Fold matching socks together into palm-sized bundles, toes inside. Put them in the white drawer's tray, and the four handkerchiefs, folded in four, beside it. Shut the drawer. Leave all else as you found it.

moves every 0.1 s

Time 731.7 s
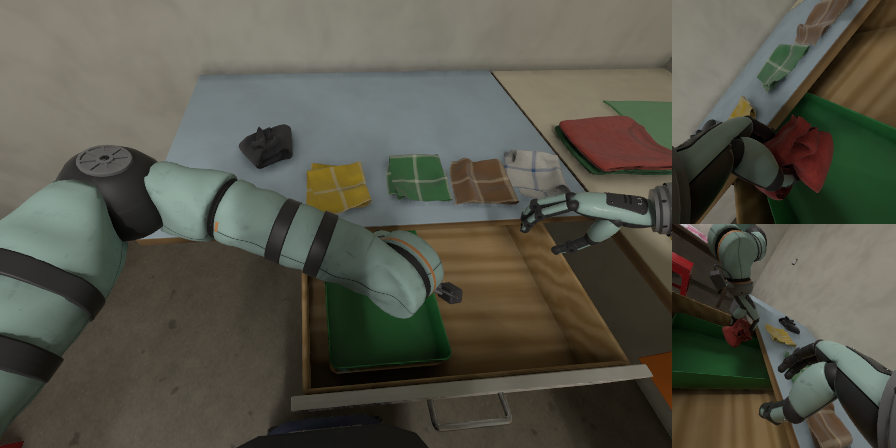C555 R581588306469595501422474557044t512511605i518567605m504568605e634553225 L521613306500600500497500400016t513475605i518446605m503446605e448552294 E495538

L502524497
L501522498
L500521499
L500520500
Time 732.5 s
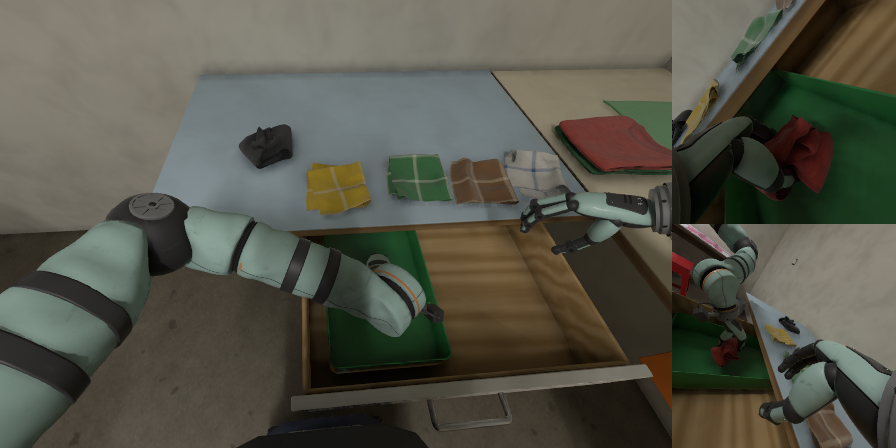C555 R581588306469595501422474557044t512511605i518567605m504568605e634553225 L522632306500600500497500400016t513475604i518447605m503446605e450565292 E495538

L499510499i501500500
L499509500t500498500
L499507500t501494499i500503500m500502500
L499504499t501490498i499505499m500503499
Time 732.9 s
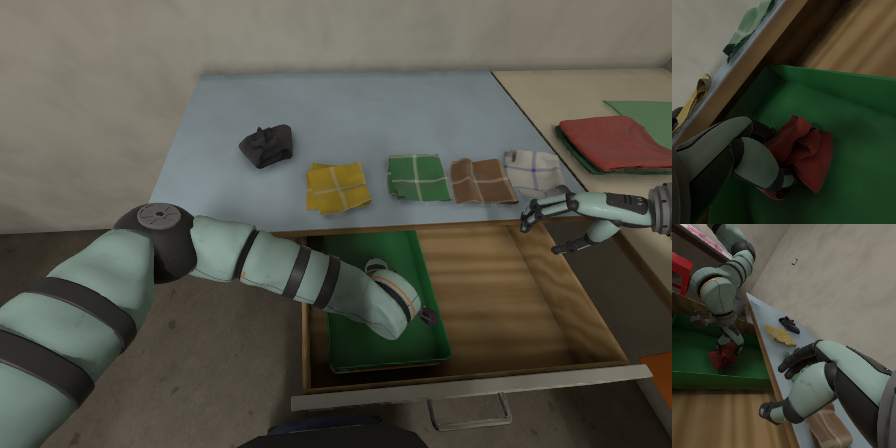C555 R581588306469595501422474557044t512511605i518567605m504568605e634553225 L522636306500600500497500400013t513473604i518448605m503446605e450568291 E495538

Lm500503499
Lm500503499
Lt500498500i500502500m500502500
Lt500499500i500501500m500501500
Lt499500500
hold
Lt499500500i500501500
Lt500502500i500498500m500498500
Lt500505500i500495500m500496500
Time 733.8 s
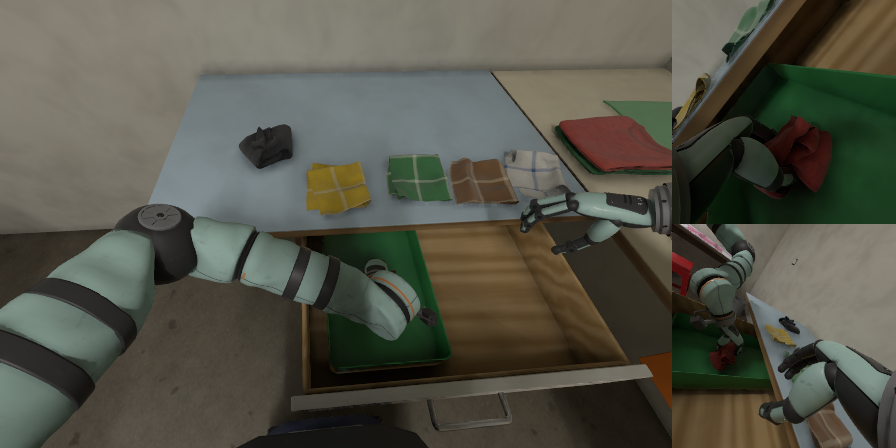C555 R581588306469595501422474557044t512511605i518567605m504568605e634553225 L522637306500600500497500400013t513474604i518448605m503447605e450569291 E495538

Lt500505500i500495500m500496500
Lt500504500i500496500
hold
Lt500504500i500497500m500497500
Lm500497500
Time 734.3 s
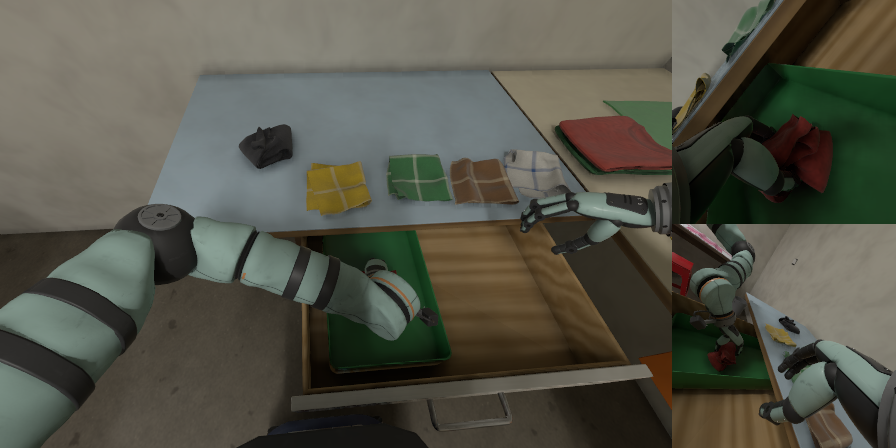C555 R581588306469595501422474557044t512511605i518567605m504568605e634553225 L522637306500600500497500400023t512478604i518443605m503443605e450569291 E495538

hold
hold
Lt500503500i500496500m500497500
Lm500497500
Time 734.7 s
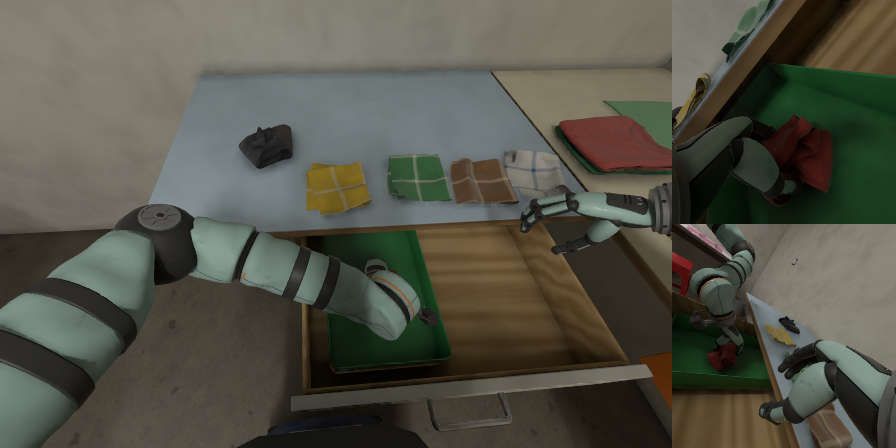C555 R581588306469595501422474557044t512511605i518567605m504568605e634553225 L522637306500600500497500400030t512482604i518439605m503440605e450569291 E495538

Li500497500
hold
Lt500504500i500497500m500497500
Lm500497500
hold
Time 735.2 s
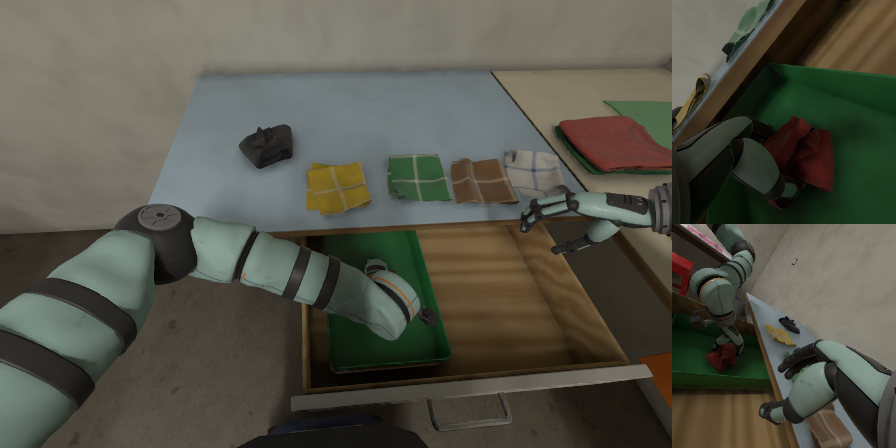C555 R581588306469595501422474557044t512511605i518567605m504568605e634553225 L522637306500600500497500400039t512486604i518435605m503435605e450569291 E495538

hold
Lt501503500i500497500m500496500
Lm500497500
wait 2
Lt500504500i500496500m500497500
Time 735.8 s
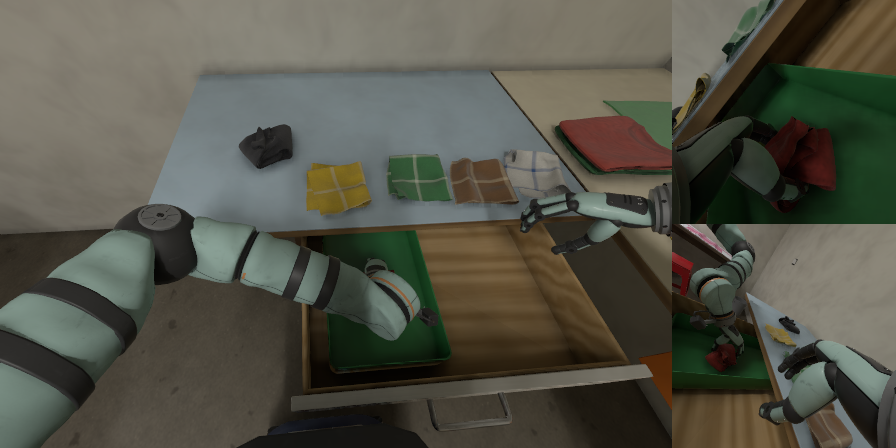C555 R581588306469595501422474557044t512511605i518567605m504568605e634553225 L522637306500600500497500400044t513489604i518432605m503432605e450569291 E495538

hold
Li500497500m500497500
hold
Lt500503500i500497500m500496500
hold
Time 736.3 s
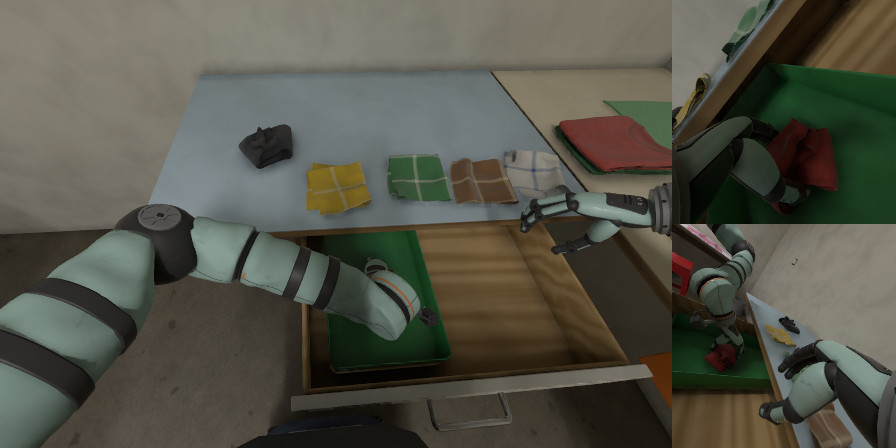C555 R581588306469595501422474557044t512511605i518567605m504568605e634553225 L522637306500600500497500400053t513493604i518428605m503428605e450569291 E495538

hold
hold
Lt500504500i500497500m500497500
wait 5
Lt500503500i500497500m500497500
hold
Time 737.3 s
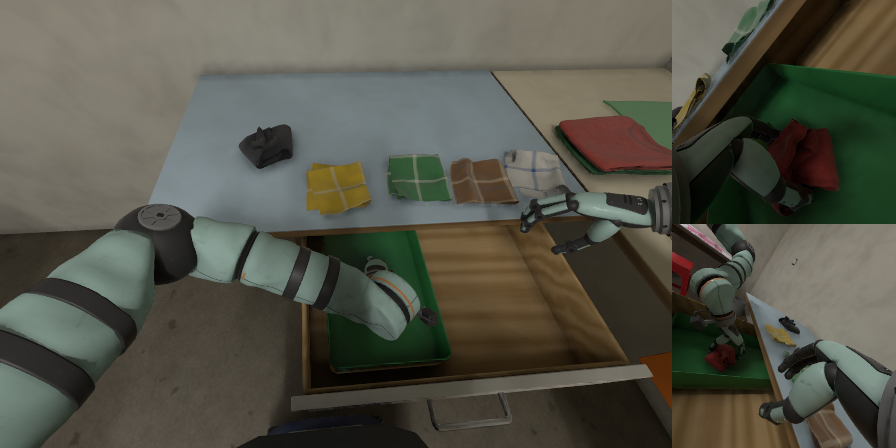C555 R581588306469595501422474557044t512511605i518567605m504568605e634553225 L522637306500600500497500400063t513499604i518423605m503423605e450569291 E495538

Li500497500
hold
hold
hold
Lt500503500i500497500m500497500
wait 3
Lt500503500i500497500m500496500
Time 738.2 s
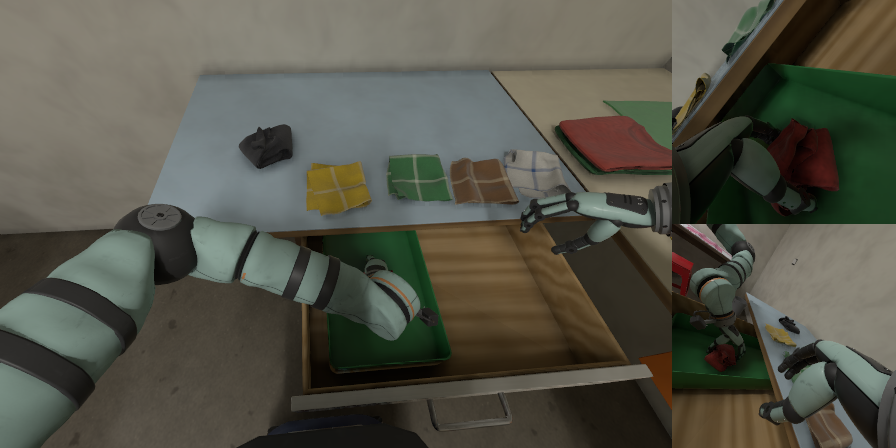C555 R581588306469595501422474557044t512511605i518567605m504568605e634553225 L522637306500600500497500400074t512504604i518417605m503418605e450569291 E495538

L499498498
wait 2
Lt500503499i500497499m500497500
L500499499
hold
